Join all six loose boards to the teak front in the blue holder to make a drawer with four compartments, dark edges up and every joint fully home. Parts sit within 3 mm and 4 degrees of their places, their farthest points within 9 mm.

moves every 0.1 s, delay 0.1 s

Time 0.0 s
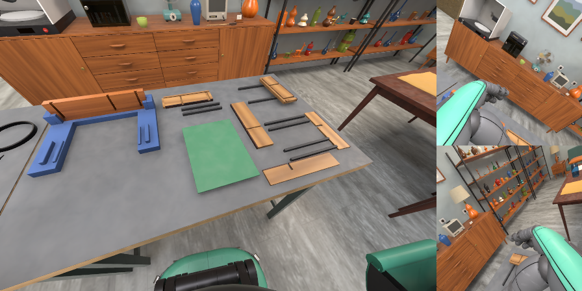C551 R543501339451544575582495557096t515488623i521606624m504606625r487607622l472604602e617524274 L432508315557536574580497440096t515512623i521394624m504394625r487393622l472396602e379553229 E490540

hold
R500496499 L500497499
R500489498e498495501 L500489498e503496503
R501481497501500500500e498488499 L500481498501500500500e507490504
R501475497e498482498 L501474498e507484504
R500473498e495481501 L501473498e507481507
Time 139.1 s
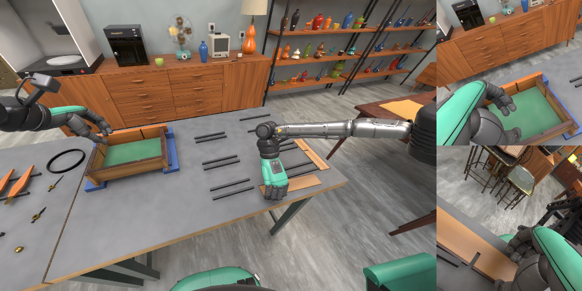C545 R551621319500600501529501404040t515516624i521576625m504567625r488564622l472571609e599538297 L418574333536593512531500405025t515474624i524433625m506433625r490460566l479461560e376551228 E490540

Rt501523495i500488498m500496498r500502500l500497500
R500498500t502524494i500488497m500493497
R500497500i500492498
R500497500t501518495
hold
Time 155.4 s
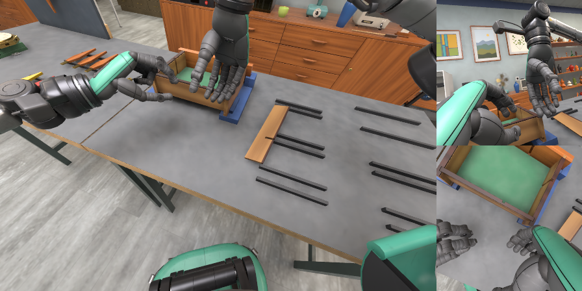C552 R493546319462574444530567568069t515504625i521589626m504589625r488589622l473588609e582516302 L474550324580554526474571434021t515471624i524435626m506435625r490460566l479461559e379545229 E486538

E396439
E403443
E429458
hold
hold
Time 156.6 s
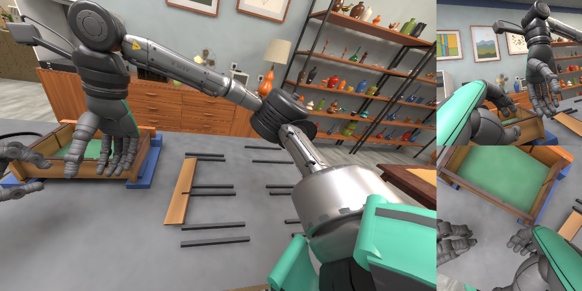C532 R452553302494574433494567574069t515505625i521589626m504589625r488589622l473588609e539523329 L433557297559554560507571430021t515471624i524435626m506435625r490460566l479461559e394552170 E458521

R512478527501498500500 L513485513500511504500e496501526
R514472533502497501500 L516481517499514505500e496498534
R517472537502496501500e511487498 L516482520496513507500e496491539
R519475540502496500500e512484496 L514485521492511509500e497481540
R520480543502496500500e513482495 L510487522489508510500e499471539
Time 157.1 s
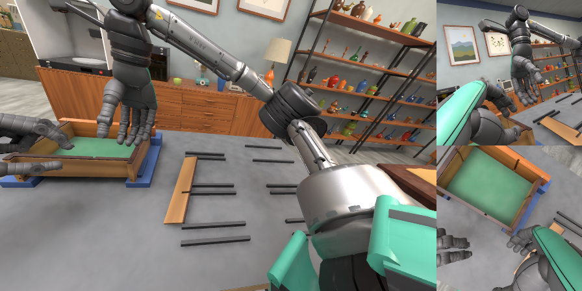C532 R460539318496576435489565576069t515504625i521589626m504589625r488589622l473588609e545517327 L441548304565562544485567428021t515471624i524435626m506435625r490460566l479461559e392547188 E458521

R520487544503495500500e511489497 L507489523487504510500e502466536
R521492546503495500500e508497499 L503492523486500509500e504465531
R521495547503495500500e505501500 L500492523486497508500
R520496547503495501500e502499500 L498493522486494507500
R520495546503495501500 L497492520486491507500
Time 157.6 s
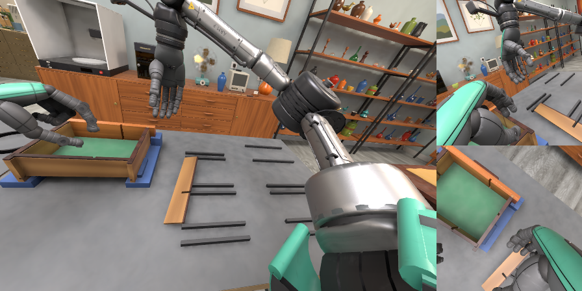C532 R471534343502578438482561577069t515504625i521589626m504589625r488589622l473588609e548514327 L442545316554581523473543414021t515471624i524435626m506435625r490460566l479461559e395529205 E458521

R521499546503495500500 L496494518486490506500
R521504546503495500500 L496493517488489505500
R520512544503496500500 L496493515489487504500
R518519542503496500500 L496493514489487503500
R516521536503496500500 L496493513489487502500
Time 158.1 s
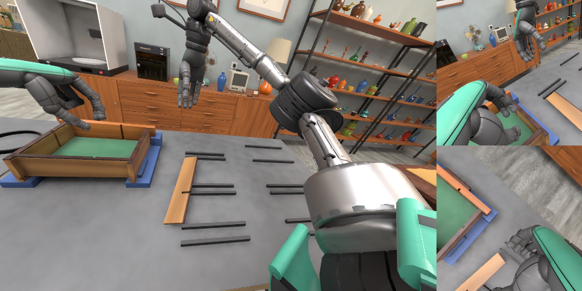C532 R482536368506581442475558578069t515504625i521589626m504589625r488589622l473588609e546515327 L439542325543590513489519402021t515471624i524435626m506435625r490460566l479461559e402514215 E458521

R513520531503497500500 L497494512490486502500
R510516524502498500500 L498495509492487502500
R507511517501498500500 L498495506493489501500
R504506509 L498496505495491501500
L499497504496494501500e510489506
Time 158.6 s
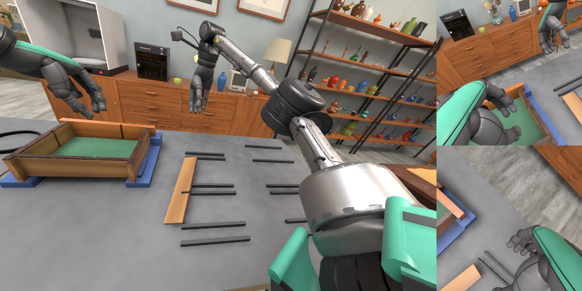C532 R488545382509583444471556578069t515505625i521589626m504589625r488589622l473588609e542518327 L437539330538592507512502401021t515471624i524435626m506435625r490460566l479461559e409506220 E458521

L500499502498497500500
R500499499
hold
L500500499
hold
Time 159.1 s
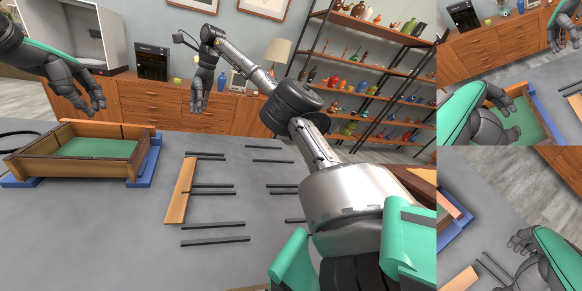C532 R488545382509583445471555578069t515505625i521589626m504589625r488589622l473588609e542518328 L437539331538592506516500401021t515471624i524435626m506435625r490460566l479461559e410505221 E458521

hold
R499502491501496501500
R499506482502492501500
R499509474503488502500
R499511468504485502500
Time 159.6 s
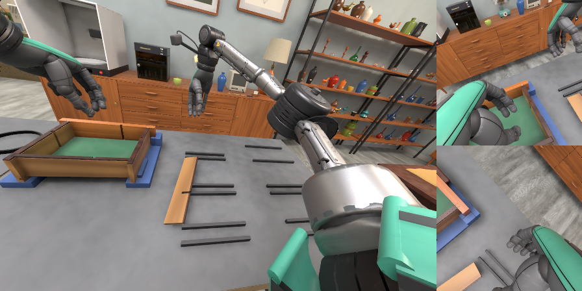C532 R488547377513584447464553576069t515505625i521589626m504589625r488589622l473588609e547519328 L437539331538592506516500401021t515471624i524435626m506435625r490460566l479461559e410505221 E458521

R499513464504484502500
R498513463504483502500
R497513462503483502500
R498513462503483502500
R498514462504482502500
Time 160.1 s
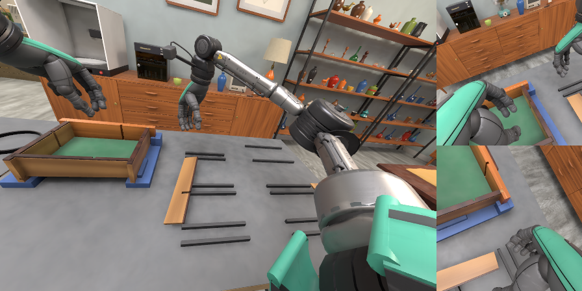C532 R487555356525589461438545564069t515505625i521589626m504589625r488589622l473588609e565526327 L437539331538592506516500401021t515471624i524435626m506435625r490460566l479461559e410505221 E458521

R498514462504482502500e519503495
R498513462503483502500e517503495
R499513462503483502500
R499514462504483502500
R498513462504483503500
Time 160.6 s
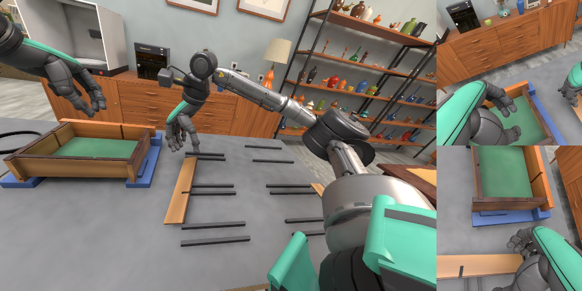C532 R487562338531592476420539545069t515505625i521589626m504589625r488589622l473588609e572528326 L437539331538592506516500401021t515471624i524435626m506435625r490460566l479461559e410505221 E458521

R499514462503483502500
R499514462503483502500
R499513463504483502500
R499513464504483502500
R499512467503485502500
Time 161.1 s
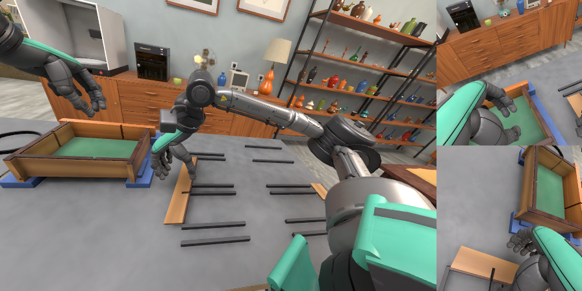C532 R486571317532595496407532517069t515505625i521589626m504589625r488589622l473588609e577531324 L437539331538592506516500401021t515471624i524435626m506435625r490460566l479461559e410505221 E458521

R499510471502487502500
R500508478502490501500
R500506484502493500500
R500503491
R500500497500499501500
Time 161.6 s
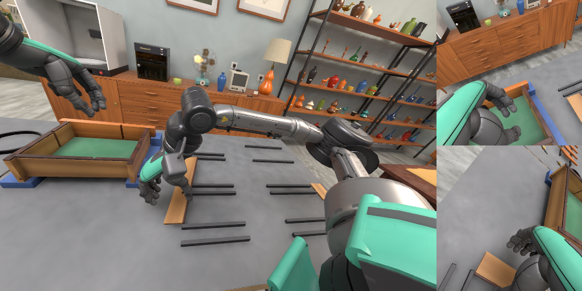C532 R486575306531595505405531503069t515505625i521589626m504589625r488589622l473588609e576532325 L437539331538592506516500401021t515471624i524435626m506435625r490460566l479461559e410505221 E458521

hold
R500500500
R500501500t500502500i500499500m500497500r500498500l500498500
R503508502t500504500i500497500m500495500r500496500
R505515505t500504500r500496500
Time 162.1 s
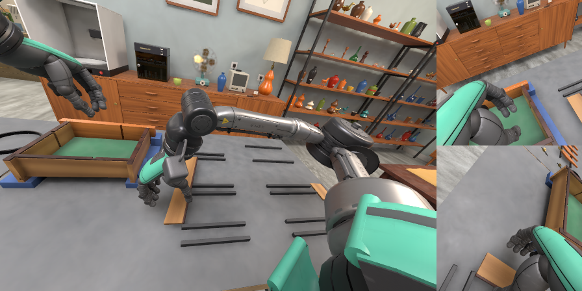C532 R486576306530595505405530503066t515506625i521588626m504586625r488588622l473587609e577532324 L437539331538592506516500401021t515471624i524435626m506435625r490460566l479461559e410505221 E458521

R507519504t500504500i500497500r500496500
R506518503500500501500t500499500i500501500
R505515501t500505500i500498500m500498500
R504510500t500501500i500499500m500499500
R502505500t500504500m500499500
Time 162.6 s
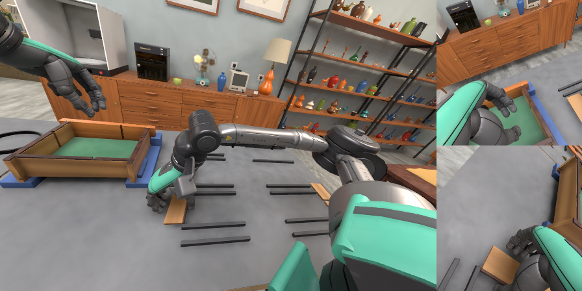C532 R489584308529596505404529502059t515511625i521586626m504583626r488584622l473586609e581535322 L437539331538592506516500401021t515471624i524435626m506435625r490460566l479461559e410505221 E458521

R502504500t501511499i500494500m500497499
Rt500499500i500498500m500501500
Rt500497500i500498500m500501500
Ri500499500
hold
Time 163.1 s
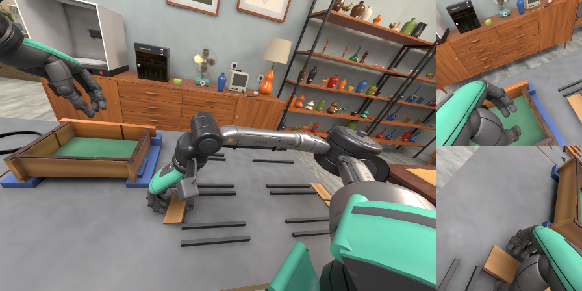C532 R489584308528596505404528502057t515511625i521584625m504583625r488584622l473586609e582535322 L437539331538592506516500401021t515471624i524435626m506435625r490460566l479461559e410505221 E458521

Rt500504500i500495500m500495500r500496500l500495500
R501501500r500495500l500494500
R501500500t500505500m500495500r500495500l500494500
R500499500t500504500i500495500m500495500r500495500l499494500
Rt500504500i500495500m500495500r500495500l500494500
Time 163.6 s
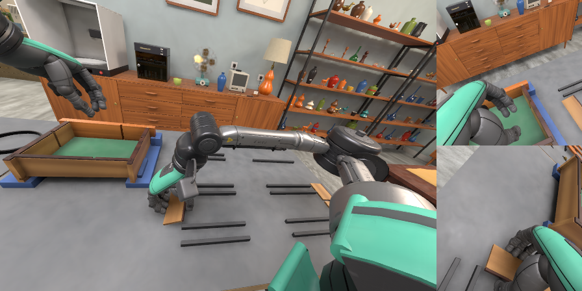C532 R489585308529596505404529502048t515516625i521579625m504578625r488578622l473579609e581535322 L437539331538592506516500401021t515471624i524435626m506435625r490460566l479461559e410505221 E458521

Rt500504500i500495500m500495500r500495500l500494500
R500499500t500504500i500495500m500495500r500495500l500494500
R500499500t500499500i500495500m500495500r500494500l500495500
R500499500i500495500m500494500r500494500l500495500
R500499500i500495500m500494500r500494500l500495500
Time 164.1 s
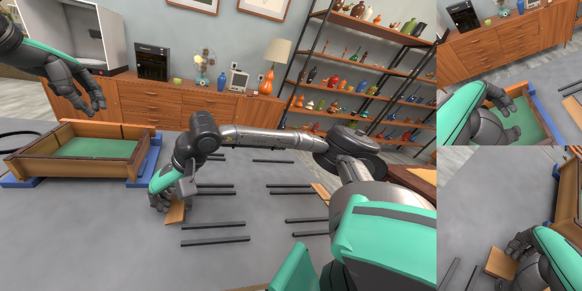C532 R489584308529596505404529502040t515516625i521571625m504571626r488570622l473570609e581535322 L437539331538592506516500401021t515471624i524435626m506435625r490460566l479461559e410505221 E458521

Ri500495500m500494500r500494500l500495500
R500499500i500495500m500494500r500494500l500495500
Ri500495500m500494500r500494500l500495500
R500499500i500495500m500494500r500494500l500495500
R500499499i500495500m500494500r500494500l500495500
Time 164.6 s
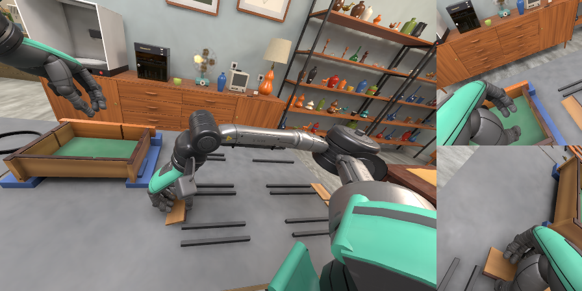C532 R489584308529596505404529503032t515516625i521563625m504562626r488561622l472562609e581535322 L437539331538592506516500401021t515471624i524435626m506435625r490460566l479461559e410505221 E458521

R500498499i500495500m500494500r500494500l500495500
Ri500495500m500494500r500494500l500495500
R499497500i500495500m500494500r500494500l500495500
Ri500495500m500494500l500495500e499494500
Ri500495500m500496499
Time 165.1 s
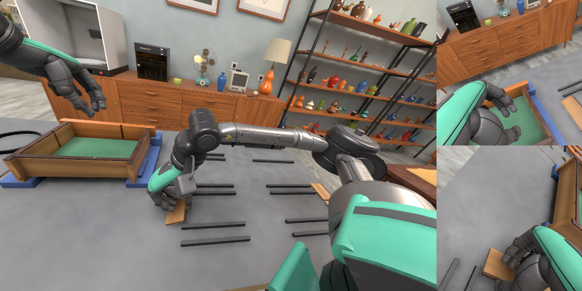C532 R489583308529596505404529503023t515516625i521556626m504553626r488552622l472555609e580534322 L437539331538592506516500401021t515471624i524435626m506435625r490460566l479461559e410505221 E458521

Ri500494500
Rt500514498i500496498m500497498
Rt500508500i500498500m500499500
Rt500513500i500506501m500510501r500509500l500507500
Rt500501500i500516501m500518501r500515500l500515500
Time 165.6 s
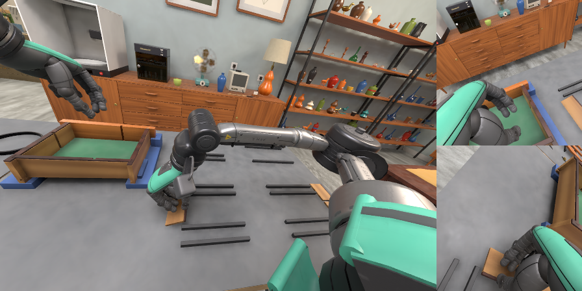C532 R488583308529596505404529502011t515526624i521553626m504551625r488553622l472554609e580534323 L437540331538592506516500401021t515471624i524435626m506435625r490460566l479461559e410505221 E458521

Rt500494500i500519500m500522501r500520501l500520500
Rt500486500i500523499m500520500r500518500l500518501
Rt500483500i500523499m500518500r500518500l500520500
Rt500483500i500519499m500516500r500513500l500519499
Rt500489500m500512500r500513499l501513499
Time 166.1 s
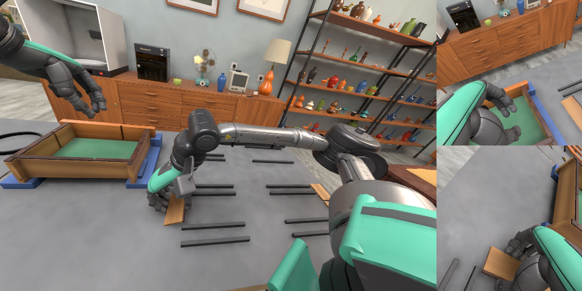C532 R488583308529596505404529502052t515513624i521581626m504580626r488579622l472581610e580534323 L437540331538592506516500401021t515471624i524435626m506435625r490460566l479461559e410505221 E458521

Rr500509499l501506499
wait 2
Rl500501500
hold
R500498500
R500492500
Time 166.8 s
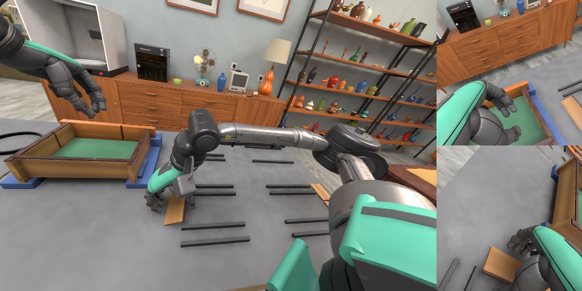C532 R488583308529596505404529502069t515505624i521589625m504589626r488590621l472591609e580534323 L437540331538592506516500401021t515471624i524435626m506435625r490460566l479461559e410505221 E458521

R500485499
R500482499
R500484500
R500490500
R500496500
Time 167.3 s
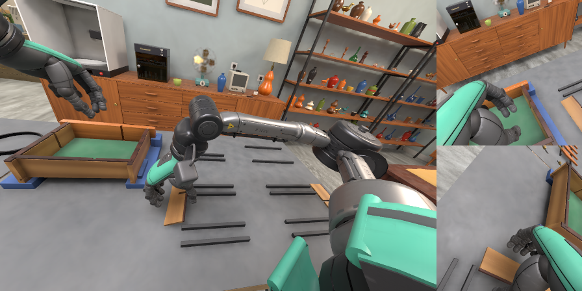C532 R488576308529596505404529502069t515505624i521589625m504589626r488590621l472591608e580532323 L437540331538592506516500401021t515471624i524435626m506435625r490460566l479461559e410505221 E458521

hold
hold
R498503499499498498500t500502500i500498500m500498500r500498500l500497501
R496506498498496496500t500505500i500495500m500495500r500495500l500495501
R494509498497494495500r500495500
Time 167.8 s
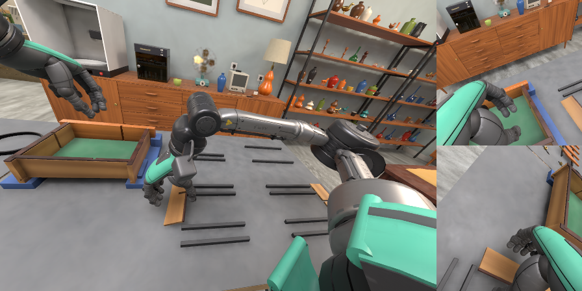C532 R488577308532595504405532499066t515506624i521587625m504587626r488588621l472589609e577532324 L437539331538592506516500401021t515471624i524435626m506435625r490460566l479461559e410505221 E458521

R495510498497494495500t500502500i500499500m500499500
R499513498498495497500t500509500i500496500m500498499
R503514499499497498500t500501500i500499500
R505512499t500508500i500495500m500496500
R505510500t500497500i500501500m500500501
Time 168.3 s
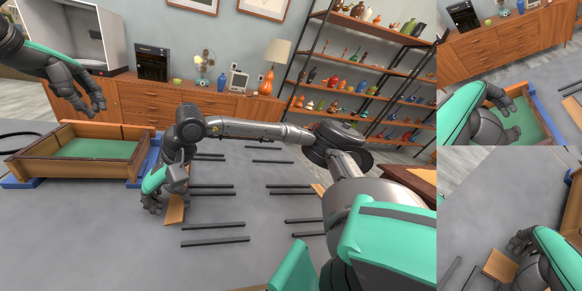C532 R488584307537593504408537491055t515513625i521582625m504583625r488585621l472586610e574534325 L437539331538592506516500401021t515471624i524435626m506435625r490460566l479461559e410505221 E458521

Rm500501500
R501502500m500501500
Rm500501500
Ri500503500
Rt500503500i500498500m500497500r500497500l500498500
R500500500t500505500i500495500m500495500r500495500l500496500
R500499500r500495500
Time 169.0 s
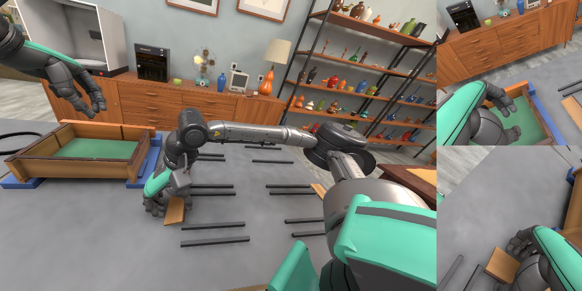C532 R488585307536593504407536491054t515512625i521580625m504582625r488583621l472585610e575534325 L437540331538592506516500401021t515471624i524435626m506435625r490460566l479461559e410505221 E458521

Rt500504500i500495500m500495500r500495500l500497500
Rt500504500i500495500m500495500r500495500l500497500
R499499500t500504500i500495500m500495500r500495500l500497500
R499499500t500504500i500495500m500495500r500495500l500497500
R500499500t500504500i500496500m500495500r500495500l500497500
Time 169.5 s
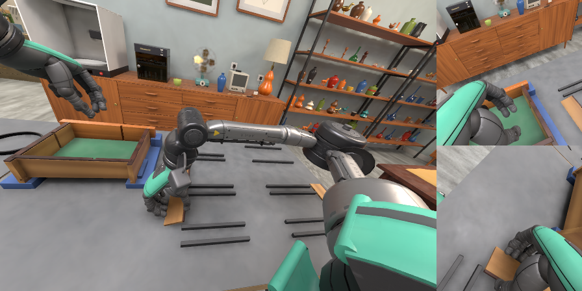C532 R488584307537593504408537491041t515518625i521573625m504574625r488576622l472580610e575534325 L437539331538592506516500401021t515471624i524435626m506435625r490460566l479461559e410505221 E458521

R500499500t500505500i500496500m500495500r500495500l500496500
R500498500t500505500i500496500m500495500r500495500
Rt499505500i500496500m500495500r500495500l500496500
Rt499505500i500495500m500495500r500495500l500496500
Rt500505500i500495500m500495500r500495500l500496500
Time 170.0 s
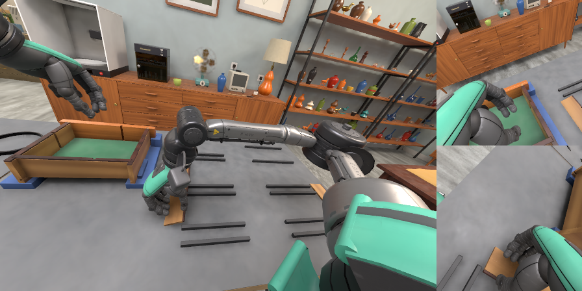C532 R488584307537593504408537491026t515525625i521566625m504566625r488567622l472574610e575534325 L437539331538592506516500401021t515471624i524435626m506435625r490460566l479461559e410505221 E458521

R500499500t500505500i500495500m500495500r500495500l500496500
Rt500505500i500495500m500495500r500495500l500495500
R499498499t500505500i500495500m500495500r500495500l500495500
R499498499t500505500i500495500m500495500r500495500l500495500
R499498500t500506500i500495500m500495500r500495500l500494500
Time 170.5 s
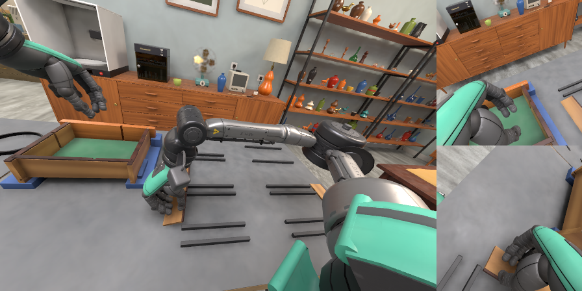C532 R488584307537593504408537491013t515531625i521559625m504559625r488561622l472568610e575534325 L437540331538592506516500401021t515471624i524435626m506435625r490460566l479461559e410505221 E458521

R499498500t500506500i500495500m500495500r500495500l500494500
Rt500506500i500495500m500495500r500495500l500494500
R500499499t500506500i500496500m500496500r500495500l501494500
Rt500503500i500499500m500499500l501493500
Rt500508497i500495498m500497499l500494500
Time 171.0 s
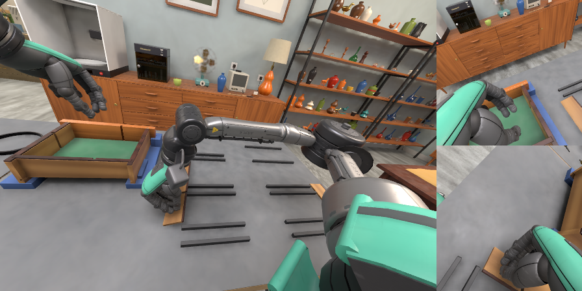C532 R487583307537593504408537491000t515540625i521552626m504551626r488552622l472558610e574534325 L437540331538592506516500401021t515471624i524435626m506435625r490460566l479461559e410505221 E458521

Rt501515494i500491497m500495498
Rt502522490i499487495m500493497
Rt502514494i499491496m500496498
Rt501504499i499496498m501500500
Rt501501500i500497499m501500500
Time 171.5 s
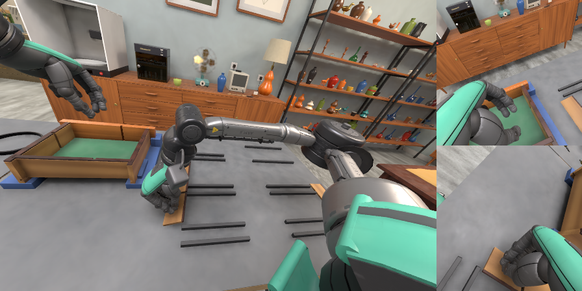C532 R487583307537593504408537491000t514544623i521552626m503549625r488551622l472553610e574534325 L437540331538592506516500401021t515471624i524435626m506435625r490460566l479461559e410505221 E458521

Rt501501499i500497499
hold
hold
Lt500501500i500498500m500499500
Rt500503499 Lt500510502i500488502m500493501r500500503l500500501
Lt500524502i499477502m499481503r499499525l501502514
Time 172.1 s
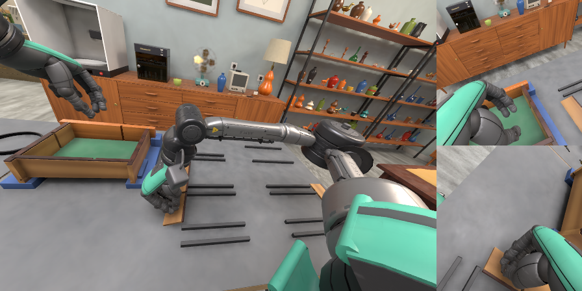C532 R487583307537593504408537491000t515542623i521551626m504550625r488551622l472553610e574534325 L437540331538592506516500401022t515472624i524434626m506435625r490460566l479461559e410505221 E458521

Lt500534499i498466499m498467501r496474551l499490538
Lt500530498i497470497r496448552l495459547
Lt500520496m498477497r498436530l491439530
Lt500510498m499488498l494448507
Ll499473495
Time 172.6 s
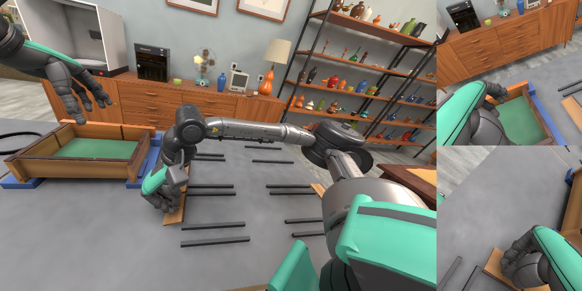C532 R487583307537593504408537491000t515542623i521551626m504550625r488551622l472553610e574534325 L437540331538592506516500401095t515508624i521396625m504401627r486415624l474427609e410505221 E458521

Lr501493498l501490496
R500497499t500502500i500498500m499500500 L501500500500501501500t500491502i500508502m500503500r500502499l501514504
R500487499t500495501i500505501m499507501r499507501l499506500 L505500499501504501500t500488502i500513502m500509500r500508500l500508504
R502476501500502500500t500484501i501516501m500514501r499514501l499516501 L510501498503508501500t500487501i500515501m500512500r500512500l500509504
R506471508498507500500t500477500i500520500m500524501r500518500l500521500 L514501498504512501500t500489500i500511500m500512500r500512500l499505500
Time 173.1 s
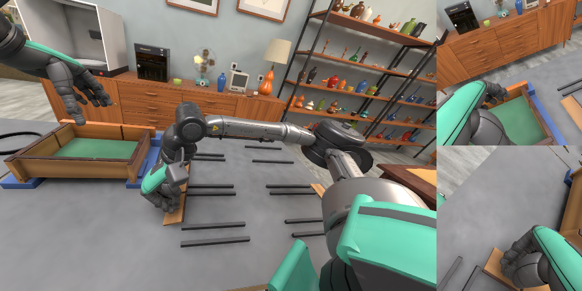C532 R487579307537593504407537492000t514540624i521553626m504553625r487554622l471556610e574532325 L438540331537593505512501401086t515503625i521404626m504400625r487400622l473411609e410506221 E458521

R510471515497512500500i500515499m501517500 L517502497505515502500t500490500i500509500m500512500r500511500l500510500
R513476519496516500500i499512498m500512499r501509499l502510499 L519503497505516502500t500489500i500510500m500512500r500512500l500510500
R514481520496517500500t500497500i499505499m500504499r500507500 L520504497505516502500t500489500i500510500m500512500r500512500l500503499
R515484521496518500500r500505500 L520506497506517502500t500490500i500509500m500512500r500511500l500502500
R515485521496518499500 L520508497506517502500t500498500m500505500r500505500
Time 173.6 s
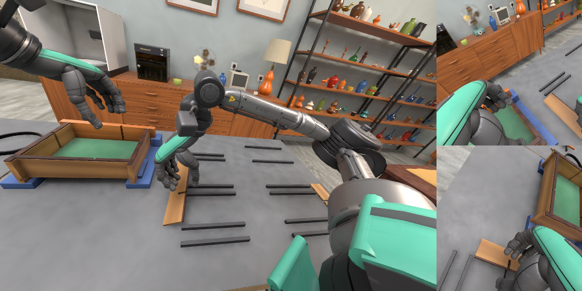C532 R493566315535593489408537513040t515519624i521574625m504574625r488573622l473576610e582531322 L448541330535594504483510402052t515487625i521420626m504418625r488419622l473421609e408513223 E458521

R515484521496517499500 L520511497505517502500t500497500m500504500r500503500
R515484521496517500500 L520513497505517502500t500500499i500502500m500501500e501513509
R515484521496518500500 L520515497505517502500t500494499i500504499m500503499
R515484520496518499500 L520514497506517502500t500498500i500500499m500501500r500501500
R515485520496517499500 L520514497506517502500i500499500
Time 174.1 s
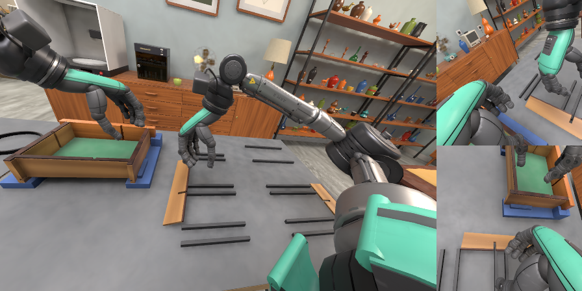C532 R500558325529591472416539537040t515519624i521574625m504574625r488575622l473577609e586532319 L457547328532595503455518412043t515483624i521426626m504424625r488423622l473422609e408519227 E458521

R515485520496517500500 L520515497505517502500
R516484520496517500500 L520515497505516502500
R516484520497517499500 L520515497505516502500
R516485520497518499500 L519515497506517502500e507512511
R516485520496518500500 L520516497506517502500
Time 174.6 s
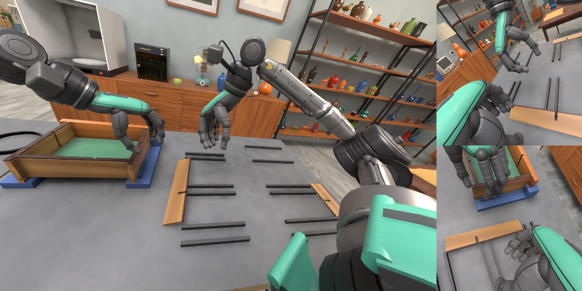C532 R509549336517588456434544562040t515519624i521574625m504574625r488575622l473577609e590532317 L469556326529596503427524436042t515482625i521425626m504425625r488424622l473422609e411529234 E458521

R516485520496517500500e501497498 L520519497505517502500
R515484520496517500500e500495498 L520521497505517502500
R515485519496517500500e499496499 L520524497505517502500
R515486519496517499500e499498499 L519525497505516502500
R514487517497515499500 L517523497505514502500
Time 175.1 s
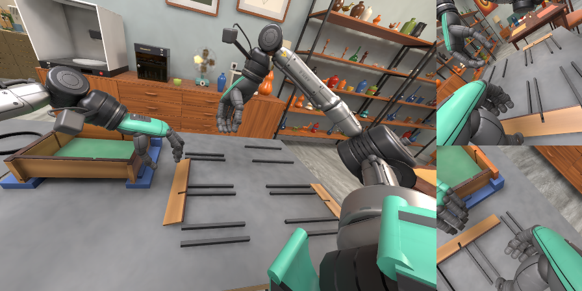C532 R517541347500584446457549576040t515519624i521574625m504574625r488575622l473577609e590530316 L480567325527596503410526465042t515482625i521425626m504425625r488424622l473422609e417537241 E458521

R512488514497513499500 L514519498504512502500
R509490511498510500500 L511515498503510502500
R506493508499507500500 L509510498503507501500
R503497504 L504505499
R501499500500501500500 L501501499500501500500
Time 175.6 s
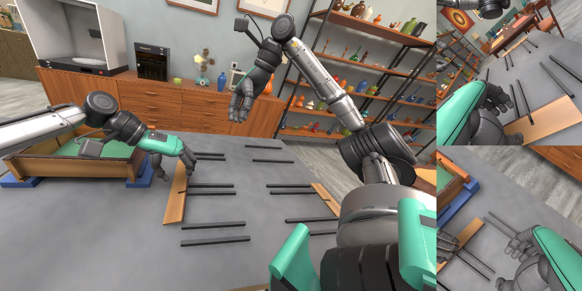C532 R522536353490582443473553581040t515519624i521574625m504574625r488575622l473577609e590529316 L486575324525597505405526484042t515482625i521425626m504425625r488424622l473422609e422541243 E458521

hold
hold
L499507501500503500500t500499500i500501500r500502500l500502500
L498514502500505500500t500495499i500503499m500502499
L498516502500505500500t500498500i500502500m500502500l500501500
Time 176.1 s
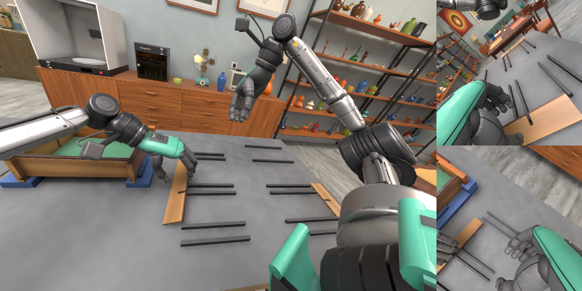C532 R522535353490582443473552581040t515519624i521574625m504574625r488575622l473577609e590529316 L486577324525597504404526486042t515482625i521425626m504425625r488424622l473422609e423542244 E458521

L498513501500504500500t500496500i500503500l500501500
L499512500t500501500i500500501e502502501
L499510500e500501500
L500506500i500499500
hold
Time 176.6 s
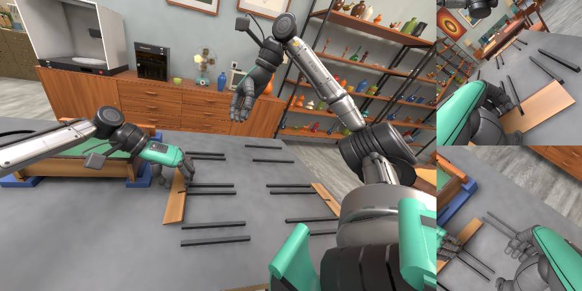C532 R522535353490582443473552581040t515519624i521574625m504574625r488575622l473577609e590529316 L485584324526597502404526491038t515479624i521427626m504426625r488426622l473424609e425545245 E458521

hold
hold
hold
hold
L500501500
Li501500499
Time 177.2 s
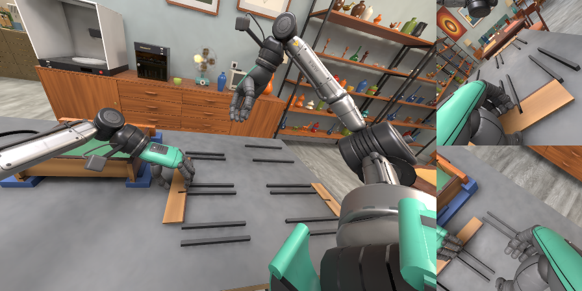C532 R522535353490582443473552581040t515519624i521574625m504574625r488575622l473577609e590529316 L486584324526597502404526491038t515480624i521427626m504426625r488426622l473424609e425545245 E458521

hold
hold
Li500500501
L502499500
L504499500
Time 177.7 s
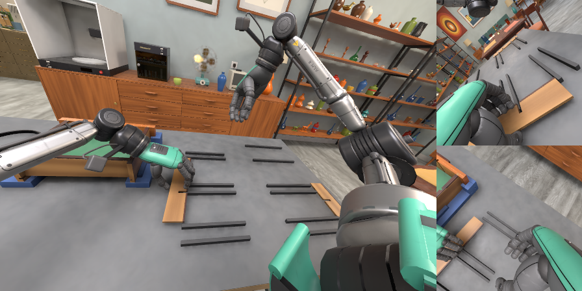C532 R522535353490582443473552581040t515519624i521574625m504574625r488575622l473577609e590529316 L486585324526597502404526491038t515480624i522426625m504426625r488426622l473424609e425545245 E458521

L506500500
L507500500
L507500500
L506500500
L505500500
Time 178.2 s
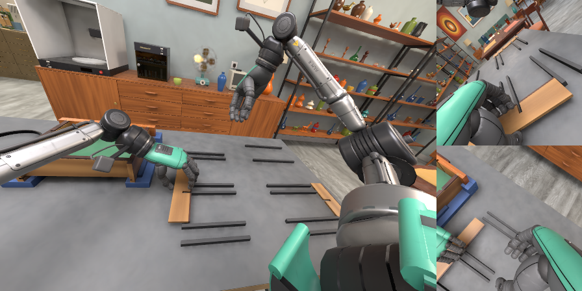C532 R522535353490582443473552581040t515519624i521574625m504574625r488575622l473577609e590529316 L489585324526597502404526491038t515480624i521427626m504427625r488426622l473424609e427545246 E458521

L505500500
L506499500
L507499501
L506500501
L505500500
